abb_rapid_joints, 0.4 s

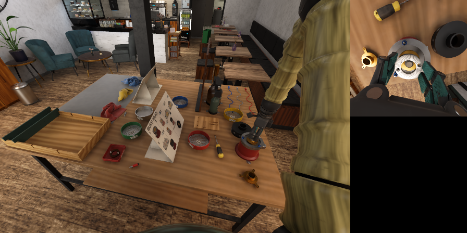R joints 135 25 -32 104 16 -27 94, 580 -653 172, 0 0 -100, 53 -85 0, 62. Torso joints 760. Base. Head -16 40. Camera 131 -24 818, 74 -21 -64, -27 -96 0
MoveAbsJ [134.9,24.6,-32.0,103.9,16.1,-27.1,94.3], vmax, fine, tool0;
g_MoveTo 62.4;
Set_torso [759.5];
Set_base [0.0,0.0,0.0];
Set_head [-15.9,40.0];

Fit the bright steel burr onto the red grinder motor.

MoveAbsJ [133.7,25.2,-31.4,103.3,16.4,-26.4,94.2], vmax, fine, tool0;
g_MoveTo 52.5;
